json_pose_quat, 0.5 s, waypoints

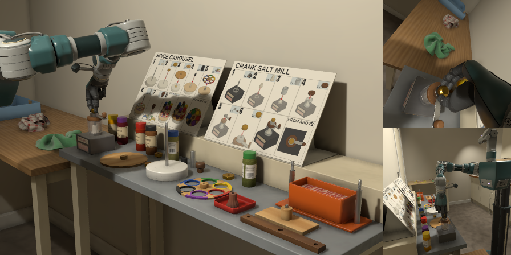R 514 118 166, 0 -2 -100, 33 95 -2, 18, tips 16 27 124, 24 60 125, 6 60 126, -9 41 58, -21 41 53. Camera -644 -1472 569, 71 66 -24, 68 -73 0
{"arm": {"position": [0.514, 0.118, 0.166], "rotation": [0.000, -0.166, -0.986, 0.009], "gripper": 0.018, "thumb": [0.016, 0.027, 0.124], "index": [0.024, 0.060, 0.125], "middle": [0.006, 0.060, 0.126], "ring": [-0.009, 0.041, 0.058], "little": [-0.021, 0.041, 0.053]}}

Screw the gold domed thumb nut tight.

{"arm": {"position": [0.516, 0.117, 0.165], "rotation": [-0.001, -0.532, -0.847, 0.008], "gripper": 0.003, "thumb": [0.016, 0.042, 0.121], "index": [0.023, 0.054, 0.123], "middle": [0.006, 0.052, 0.122], "ring": [-0.010, 0.042, 0.056], "little": [-0.021, 0.041, 0.052]}}
